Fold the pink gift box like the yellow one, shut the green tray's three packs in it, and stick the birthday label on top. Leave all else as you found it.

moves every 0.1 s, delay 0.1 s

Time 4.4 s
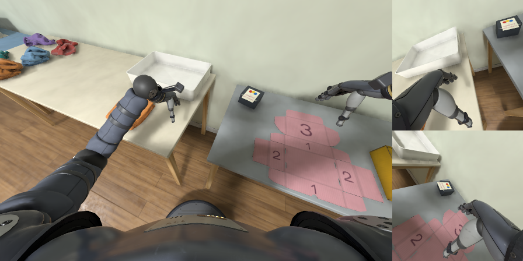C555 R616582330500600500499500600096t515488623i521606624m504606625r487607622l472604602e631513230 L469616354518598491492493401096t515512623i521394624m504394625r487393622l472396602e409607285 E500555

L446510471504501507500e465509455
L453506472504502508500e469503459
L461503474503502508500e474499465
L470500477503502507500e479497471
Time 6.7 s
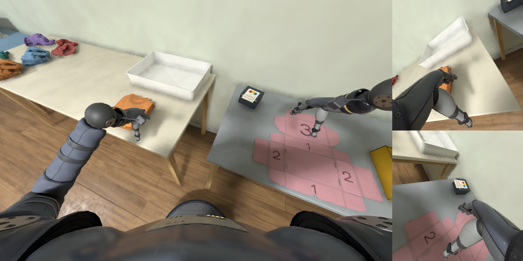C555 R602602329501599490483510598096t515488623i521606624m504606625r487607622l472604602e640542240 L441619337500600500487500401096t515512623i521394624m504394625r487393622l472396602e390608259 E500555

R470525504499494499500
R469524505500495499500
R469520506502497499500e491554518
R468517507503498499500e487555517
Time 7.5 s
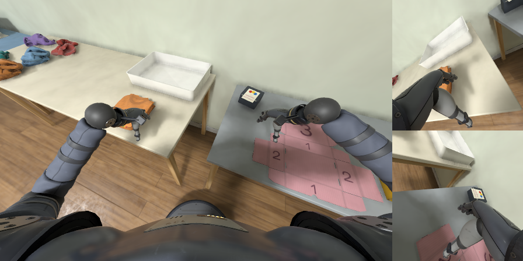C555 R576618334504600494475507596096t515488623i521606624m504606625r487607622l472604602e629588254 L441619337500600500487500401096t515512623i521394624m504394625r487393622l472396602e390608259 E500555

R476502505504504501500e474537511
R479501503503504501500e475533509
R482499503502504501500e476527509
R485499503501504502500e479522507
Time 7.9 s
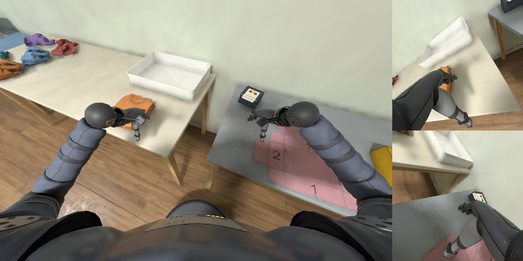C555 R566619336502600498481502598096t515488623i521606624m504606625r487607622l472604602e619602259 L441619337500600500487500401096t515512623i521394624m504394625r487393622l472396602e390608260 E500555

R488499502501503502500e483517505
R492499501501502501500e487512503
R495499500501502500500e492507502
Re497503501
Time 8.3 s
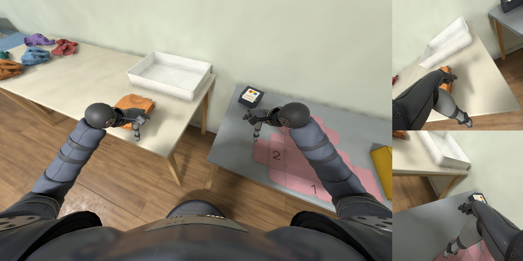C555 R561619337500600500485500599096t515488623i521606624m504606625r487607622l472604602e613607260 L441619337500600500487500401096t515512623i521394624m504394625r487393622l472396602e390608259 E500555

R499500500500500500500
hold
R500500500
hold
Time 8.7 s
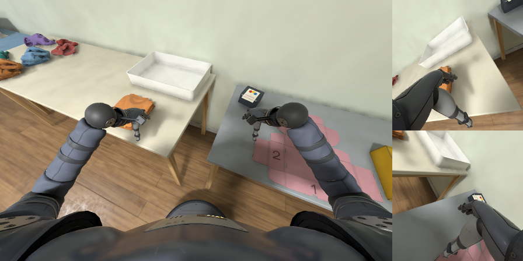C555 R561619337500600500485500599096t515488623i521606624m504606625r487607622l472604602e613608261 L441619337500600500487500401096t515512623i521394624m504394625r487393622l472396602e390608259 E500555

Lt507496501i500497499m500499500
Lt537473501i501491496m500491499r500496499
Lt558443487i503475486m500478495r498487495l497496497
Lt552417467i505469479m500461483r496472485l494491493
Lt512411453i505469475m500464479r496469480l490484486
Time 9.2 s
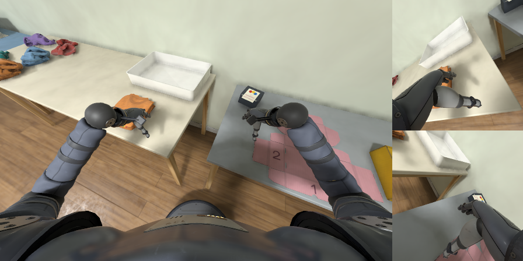C555 R561619337500600500485500599096t515488623i521606624m504606625r487607622l472604602e613608260 L441619337500600500487500401075t573462613i524373613m504371620r486380616l470394601e390608259 E500555

Lt487436463l491484485
Li501494493m500491491r498488489l493487486
Lm501496496l497494493
Lt491495499i500499499l498496495
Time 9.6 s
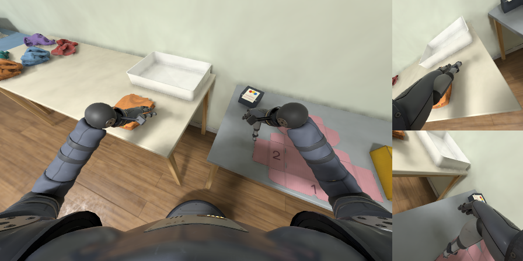C555 R561619337500600500485500599096t515488623i521606624m504606625r487607622l472604602e613608260 L441619337500600500487500401031t561399576i526359600m504348603r482356599l461379588e390608259 E500555

Rt507504501i500503499m500501500 Li500499499r500499499l499498497
Rt537527501i501509496m500509499r500504499 Lt496498500i500499499
Rt558557487i503525486m500522495r499513495l497504497 Lt499499499i500499498l499498497
Rt552583467i505531479m500539482r496528485l494509493 Lt502500499
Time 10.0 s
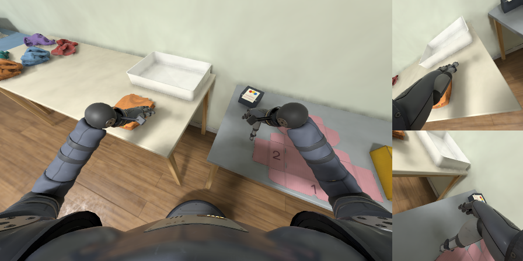C555 R561619337500600500485500599090t550510624i522614621m504616624r487611620l471605602e613608260 L441619337500600500487500401029t556397576i526358599m505346602r482355598l461379588e390608259 E500555

Rt512589453i505531475m500536479r495531480l490516486 Li500499499
Rt487564463l491516485 Lt501500499i500500499
Ri501506493m501510491r498511489l493513486 Lt501500499
Rr500505495l497506493 Lt498499500i500498498
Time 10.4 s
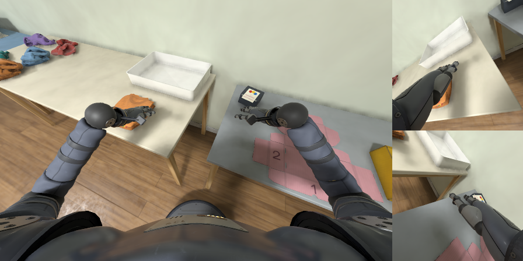C555 R561619337500600500485500599034t564599577i527643598m504652604r482642601l462619590e613608260 L441619337500600500487500401029t557397574i526359599m505346602r482355598l460379588e390608259 E500555

Rt491505499i500501499r500503497l498504495
Rt494503499i500501499l499502497 B498500503
Ri500501499 Lt501500500 B494500510
Rt499501499i500501498l499502497 Li500499499 B489500520
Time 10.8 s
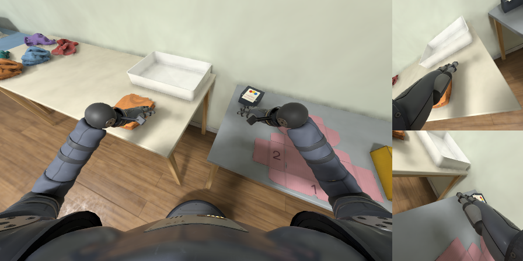C555 R561619337500600500485500599030t555603575i527642599m505653602r482645598l461621588e613608260 L441619337500600500487500401030t556396575i526356597m505346602r482355598l460379587e390608259 E500555

R499499499 L499499498t499500500 B483500531
Ri500501499l500502497 Li500499498 B477499541
R499499499i500500499l500502497 B471499550
R499499499 L499500498 B467498556
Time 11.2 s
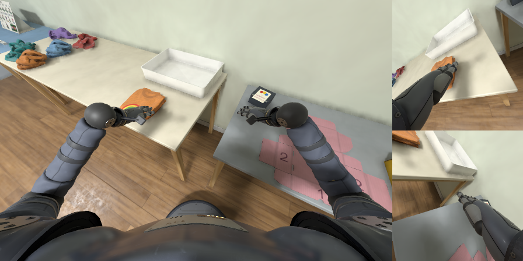C555 R561619337500600500485500599029t556604575i526642599m505653602r482645598l461621588e613608260 L441619337500600500487500401029t555396575i526357597m505346602r482355598l460379587e390608259 E500555

Ri500501498 Li500499498 B463498563
Li500499498 B460497569
L500499499 B457497573
Ri500501499 B455497577
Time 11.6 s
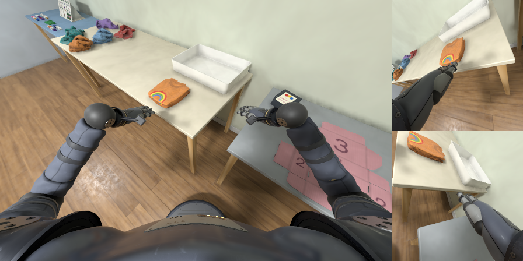C555 R561619337500600500485500599030t556604575i526643597m505653602r482645598l461621588e613608261 L441619336500600500487500401028t555396575i526359600m505346602r482355598l460379587e390608259 E500555

R500500499 L500499499l500498497 B453496579
B453496582
B453496581
B454496578
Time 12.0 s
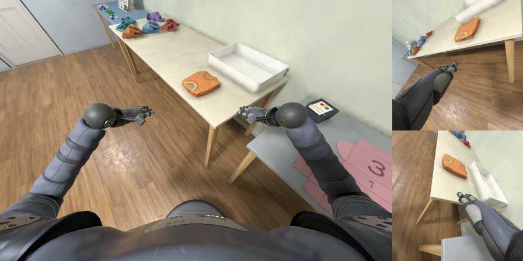C555 R561619338500600500485500599030t556604575i527643597m505653602r482645598l461621588e613608261 L441619337500600500487500401028t555396575i526359600m505346602r482355598l461379587e390608259 E500555

B455497575
B457497571
B460497568
B464497563
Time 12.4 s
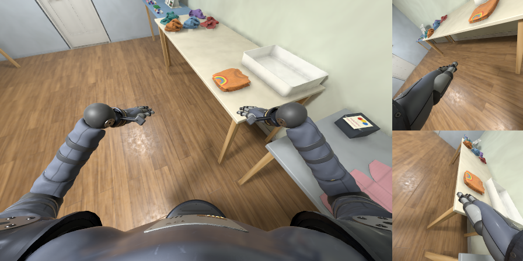C555 R561619338500600500485500599030t556604575i527643597m505653602r482645598l461621588e612608261 L441619337500600500487500401028t555396575i526359600m505346602r482355598l461379587e390608259 E500555

B469498553
R501500501 B473498544
B478499536
L502500501 B484499528
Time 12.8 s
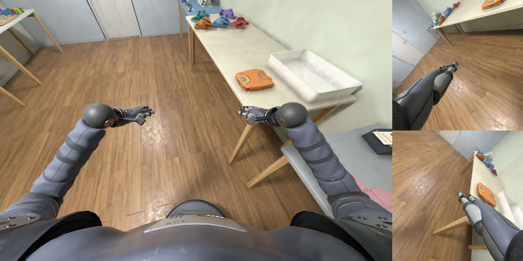C555 R561619338500600500485500599030t556604575i527643597m505653602r482645598l461621588e612608261 L441619337500600500487500401028t555396575i526359600m505346602r482355598l461379587e390608259 E500555

R501501500 B490499518
R501501501 L501501502 B495499510
R501501501 L501501502 B496499499
B492499488
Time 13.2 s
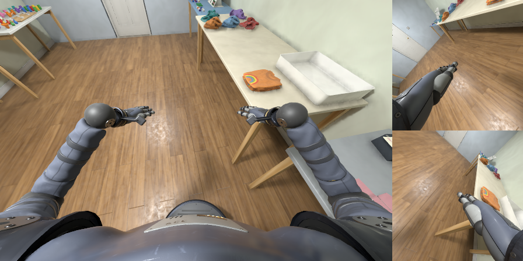C555 R561619337500600500485500599030t556604575i527643597m505653602r482645598l461621588e613608260 L441619337500600500487500401028t555396575i526359600m505346602r482355598l461379587e390608259 E500555

B484499475
R501499497 L501498498500501500500 B476500461
R502498496 B470501448
B464501437
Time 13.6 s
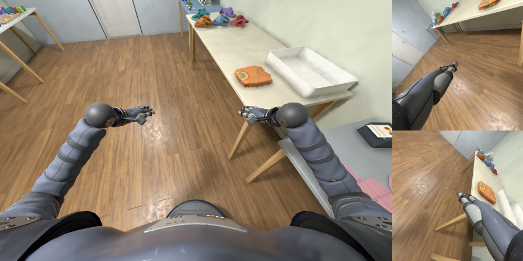C555 R561619337500600500485500599030t556604575i527643597m505653602r482645598l461621588e613607260 L441619337500600500486500401028t555396575i526359600m505346602r482355598l461379587e390608260 E500555

L501500500 B460502429
B456503422
R500499499 B452504417
L501499499 B450504416
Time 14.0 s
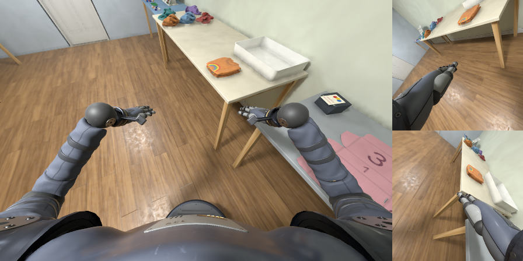C555 R561619337500600500485500599030t556604575i527643597m505653602r482645598l461621588e613607260 L441619337500600500486500401028t555396575i526359600m505346602r482355598l460378587e390608259 E500555

B450505415
B450505417
B452505421
B455504427
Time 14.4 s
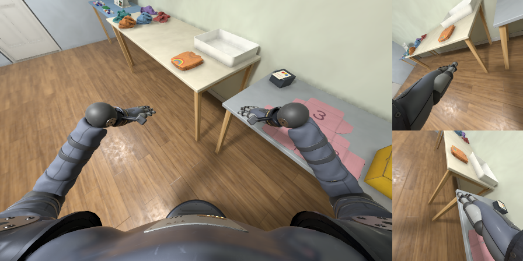C555 R561619337500600500485500599030t556604575i527643597m505653602r482645598l461621588e613607260 L442619337500600500487500401028t555396575i526359600m505346602r482355598l460378587e390608260 E500555

L498500500 B458504434
B463503443
B469503453
B476502464
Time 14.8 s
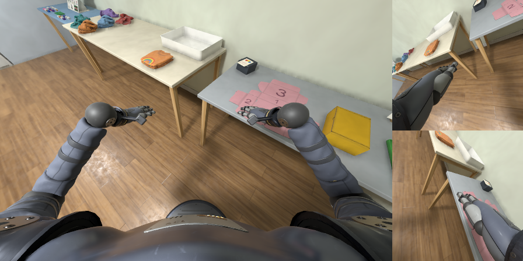C555 R561618337500600500485500599030t556604575i527643597m505653602r482645598l461621588e613607261 L441618337500600500487500401028t555396575i526359600m505346602r482355598l460378587e390608261 E500555

R498501502 L499501501 B482502475
B490501486
L498501500 B498501494
L498501501 B509501490
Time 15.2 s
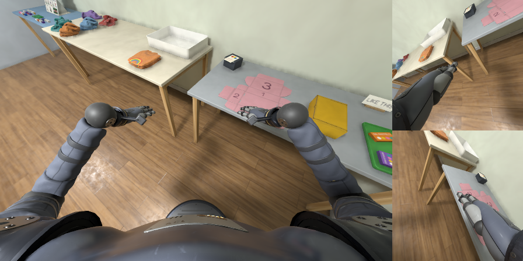C555 R561619338500600500485500599030t556604575i527643597m505653602r482645598l461621588e613608261 L441619337500600500487500401028t555396575i526359600m505346602r482355598l460378587e390608260 E500555

R499501502 B521501476
L501501503 B533500458
R502502503 Ll500499498 B543499444
L503501503 B552498434
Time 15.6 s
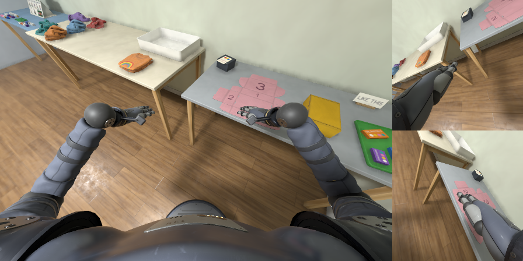C555 R561618337500600500485500599030t556604575i527643597m505653602r482645598l461621588e613608261 L441619337500600500487500401028t555396575i526359600m505346602r482355598l460378587e390608260 E500555

R502501501 Ll499498497 B558497427
Ll499498497 B563496421
L501500501 B566495419
R502501500 B566495419
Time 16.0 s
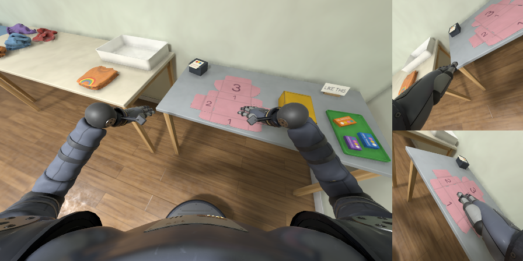C555 R561619337500600500485500599030t556604575i527643597m505653602r482645598l461621588e613607260 L442619337500600500487500401028t555396575i526359600m505346602r482355598l460379587e391608260 E500555

B563495423
B559495429
B552496438
B544497450
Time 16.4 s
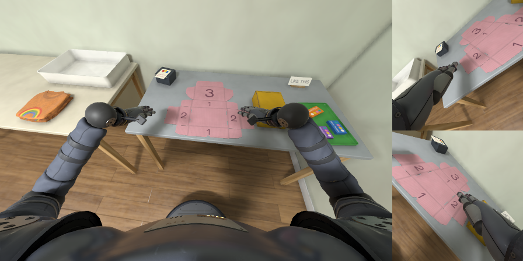C555 R561619337500600500485500599030t556604575i527643597m505653602r482645598l461621588e613607259 L441619337500600500486500401029t555396575i526359600m505346602r482355598l460379588e390608259 E500555

R499499498 B533497463
R498498498 L499499497 B522498475
B510498491
R499498498 L498498496
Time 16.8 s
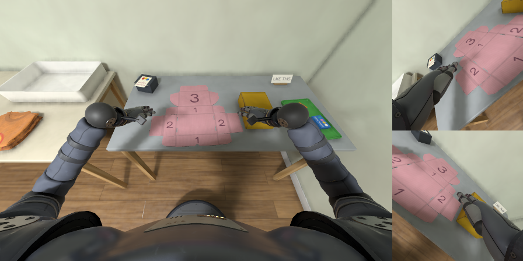C555 R561619337500600500485500599030t556604575i527643597m505653602r482645598l461621588e612607259 L441619336500600499486499401029t555396575i526359600m505346602r482355598l460379588e390608259 E500555

hold
hold
hold
hold
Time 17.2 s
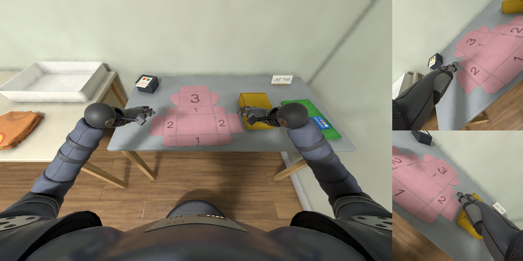C555 R561619337500600500485500599030t556604575i527643597m505653602r482645598l461621588e613608260 L441619337500600500486500401029t555396575i526358600m505346602r482355598l460379587e390608259 E500555

hold
R499499499
hold
hold
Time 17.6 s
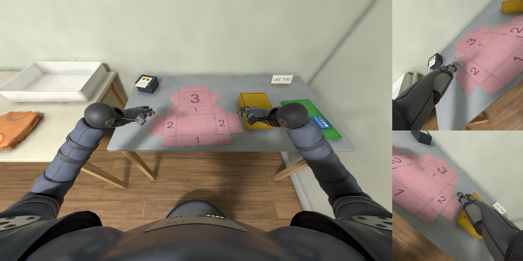C555 R561619337500600500485500599030t556604575i527643597m505653602r482645598l461621588e613608261 L441619337500600500487500401029t555396575i526358600m505346602r482355598l460379587e390608260 E500555

R500505511498500499500 L500505510498500501500 B500500500
R501510523496499498500 L500510520496499502500
R501516537493498496500 L499517532493499503500
R500520545492498495500 L499522538491499504500
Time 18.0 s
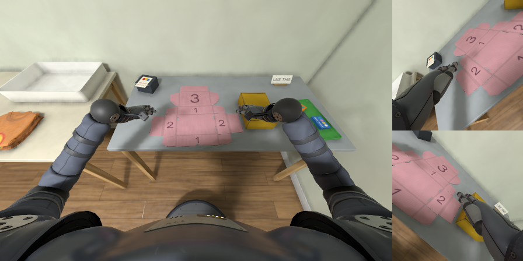C555 R561623346503600494484507598030t556604575i527643597m505653602r482645598l461621588e609607269 L441623344498600494488494401029t555396575i526358599m505346602r482355598l460379587e394608267 E500555

R500523547491498495500 L500525540491499505500
R500526545491498495500 L501527538491499505500
R500530541492498495500 L501530534492499505500
R499534537493498496500 L502532530492499504500
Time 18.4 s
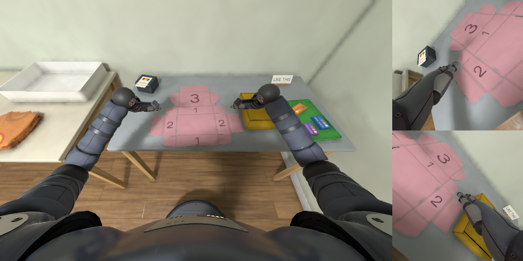C555 R561634365511597480482522596030t556604575i527643597m505653602r482645598l461621588e598605284 L440634360491597480490479403029t555396575i526358599m505346602r482355598l460378587e403607280 E500555

R499532526494499496500 L503530521493499503500
R499526515495499497500 L503525512495500503500
R499515506498499498500 L501514504
R499505501
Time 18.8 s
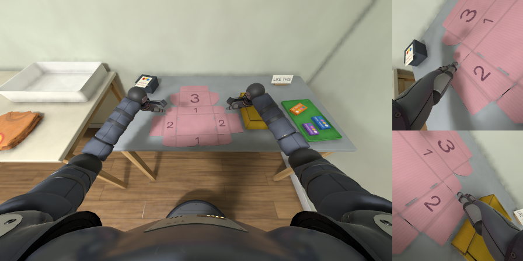C555 R561645372516595473482530594030t556604575i527643597m505653602r482645598l461621588e591604291 L441645366487595471491470405029t555396575i526358599m505346602r482355598l460378587e410606286 E500555

hold
L500500500l500498497
R501502500 L500502501
R501512500 L501512500
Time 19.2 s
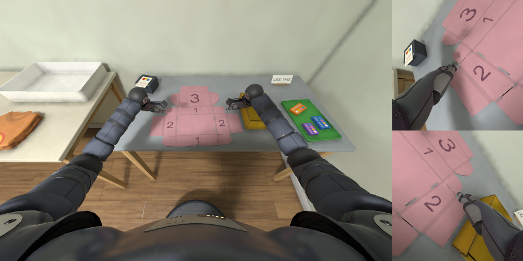C555 R561645372516595473482529594030t556604575i527643597m505653602r482645598l461621588e591604291 L441645366487595472491471405029t555396575i526358599m505346602r482355598l460378587e410606286 E500555

R501522500 L501522500
R500524500 L501524500i501498497
R500519500 L500518500
R500510497 L500510497
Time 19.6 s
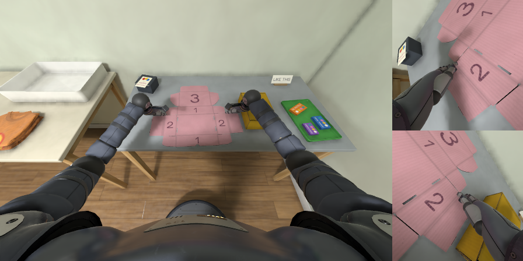C555 R561654372516595473482529594030t556604575i527643597m505654602r482645598l461621588e589606289 L441654366487595472491471405029t555396575i527359600m505346602r482355598l461378587e411609284 E500555

R500503493 L500503493
R500502489m500499501 L500502490i500498497m500501501
R500501486499501500500m500498503 L500501488i500498497m500502502
R500501480m500497503 L500501483i500498497m500502503
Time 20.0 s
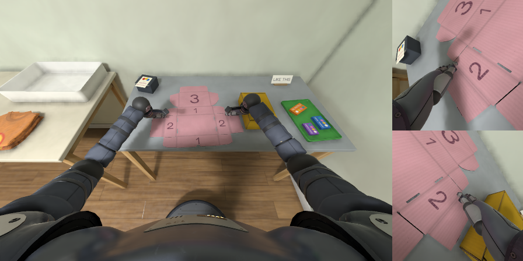C555 R561654368516595474482528594032t556604575i526644596m504656599r482645598l461621588e592608286 L442654363487595473491472404029t555396575i526358599m504345600r482355598l461378587e410610281 E500555

R501501474499501500500 L500501478499501500500i500498496m500503503
R501501472m501498502 L499501476i501497496m500503504
R501501472499501500500m501496504 L499501477499501500500i501497495m500502503
R500501472 L499501477498501500500i501497495m500503503
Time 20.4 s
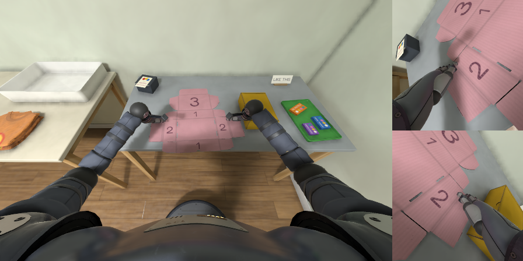C555 R561654358515596475483528595031t556604575i526644597m504655599r482645598l461621588e597611278 L441654354487596474490472404030t555396575i526357598m504345600r482355598l461378587e405612275 E500555

R500501472498502500500m501496505 L500501477498502500500i501498496
R500501472m501496505 L500501476i501498496m501504504
R500501472 L500501476i501498496
R500501472499501500500m501495506 L500501477498501500500i500498495
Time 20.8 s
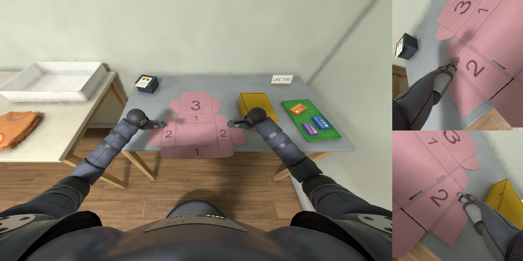C555 R561654346515595474485528595031t556604575i526644597m504654600r482645598l461621588e602613269 L441654344486595474489472405030t555396575i527357598m504346601r482355598l461378587e401613268 E500555

R500501473 L499501478i500497494
R500501477498501500500 L500501481499501500500i500497495m501504504
R500500483 L499500486499501500500i500501501m501504505
R500492488499499500500 L495495497500502499500i500502504
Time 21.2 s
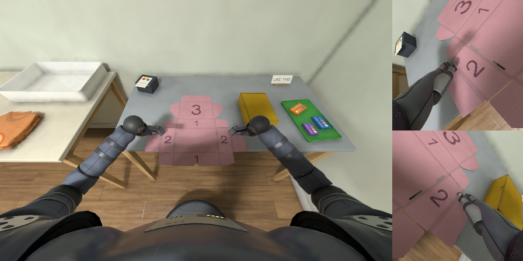C555 R561654337514596474486528595030t556604575i526644597m504653602r482645598l461621588e605613263 L441654337486596474487472405031t555396575i527354592m504347602r482355598l461378587e398613262 E500555

R499484489500496501500 L490491508502503498500
R491483482503491502500m500499501 L488491519506506496500m500501501
R483488473506486503500m500502497 L489495525509509494500m500498498
R479496468507484504500m499503496 L489499528511510492500m500497497
